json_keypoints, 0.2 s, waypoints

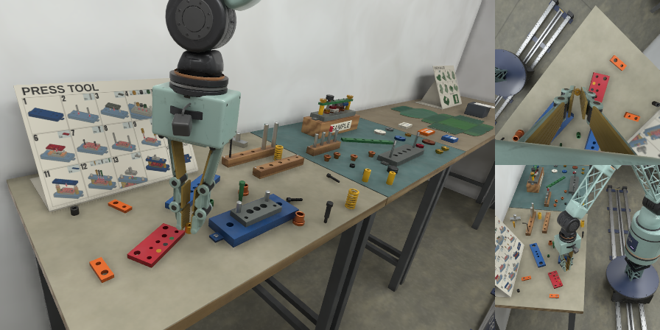R 748 188 943, 2 2 -100, 99 11 2, 15. Base. Camera 491 623 1292, 31 -85 -42, -92 -38 10
{"arm": {"points": [745.6, 185.8, 1062.6, 730.4, 186.2, 942.3, 765.0, 189.9, 943.0]}, "base": [0.0, 0.0, 0.000]}

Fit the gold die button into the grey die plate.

{"arm": {"points": [723.9, 127.8, 1074.5, 711.0, 129.6, 954.4, 738.6, 126.9, 954.6]}, "base": [0.0, -0.1, 0.000]}
